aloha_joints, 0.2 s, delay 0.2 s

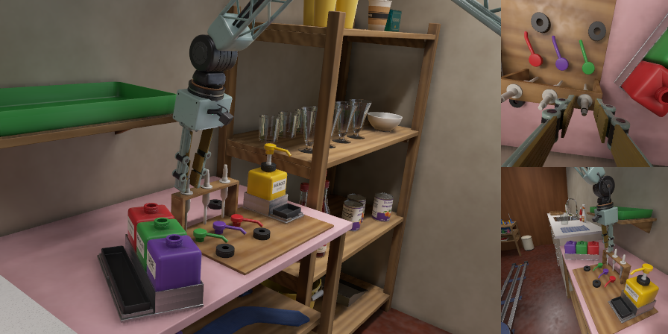R joints 3 54 78 1 36 -3, 1027 -41 165, 20 0 -98, 0 100 0, 40. Torso joints 206. Base. Camera 158 827 580, 58 -76 -29, -78 -62 7
[0.044, 0.943, 1.364, 0.015, 0.635, -0.054, 0.23, 0.206, 0.000, 0.000, 0.000]

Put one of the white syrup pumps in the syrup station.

[0.044, 0.943, 1.365, 0.014, 0.634, -0.054, 0.00, 0.206, 0.000, 0.000, 0.000]
